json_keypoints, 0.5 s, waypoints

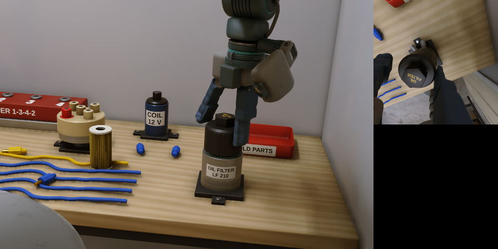R 575 -277 114, -1 0 -100, -67 -74 0, 84. Camera -271 -270 429, 94 10 -33, 12 -99 4
{"arm": {"points": [576.3, -277.1, 234.3, 610.2, -238.3, 114.1, 540.1, -315.3, 114.6]}}

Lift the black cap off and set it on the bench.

{"arm": {"points": [563.1, -247.1, 234.8, 613.3, -251.0, 114.1, 509.7, -241.8, 115.5]}}
